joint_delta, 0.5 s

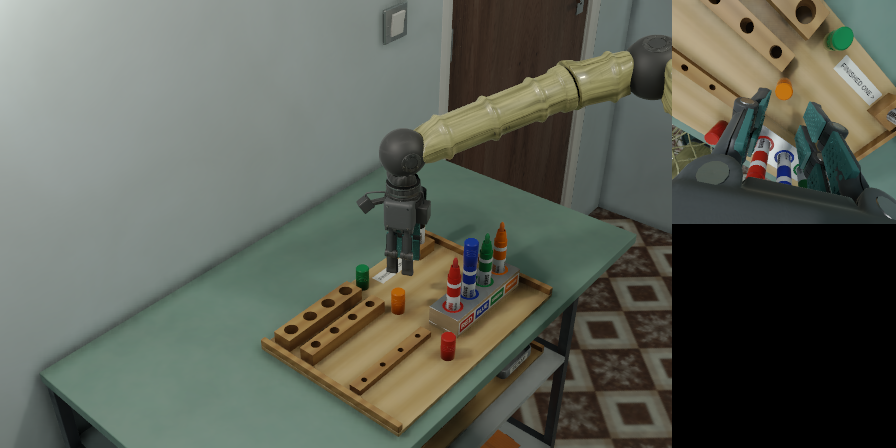R joints 103 32 70 92 102 78 -144, 802 -98 140, -1 0 -100, 35 -94 0, 40. Torso joints 653. Camera 42 979 1105, 54 -63 -56, -77 -64 -3

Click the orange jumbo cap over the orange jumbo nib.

R463490497486468474439500
